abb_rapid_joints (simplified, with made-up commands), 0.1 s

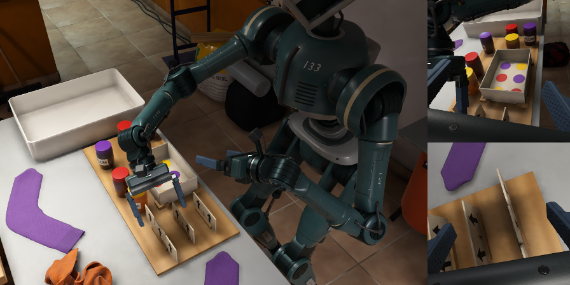R joints 69 10 -66 56 -87 70 -47, 575 49 112, -2 63 -78, 99 -9 -10, 110. L joints 16 26 -11 128 -102 69 -54, 411 58 237, 32 -90 -29, -89 -18 -41, 110. Torso joints 394. Base. Camera 852 754 993, -40 -64 -65, -85 53 0
T_ROB_R: MoveAbsJ [68.6,9.8,-66.0,55.7,-86.9,69.8,-47.2], v10, fine, tool0;
T_ROB_R: g_MoveTo 110.0;
T_ROB_L: MoveAbsJ [15.9,25.8,-10.8,127.7,-102.2,69.2,-53.9], v10, fine, tool0;
T_ROB_L: g_MoveTo 110.0;
Set_torso [394.1];
Set_base [0.0,0.0,0.0];

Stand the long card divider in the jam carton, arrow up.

T_ROB_R: MoveAbsJ [72.5,6.8,-72.9,50.3,-84.2,69.1,-51.1], v300, fine, tool0;
T_ROB_L: MoveAbsJ [15.8,25.8,-10.8,127.7,-102.1,69.1,-54.0], v10, fine, tool0;
Set_base [-0.1,0.2,0.0];
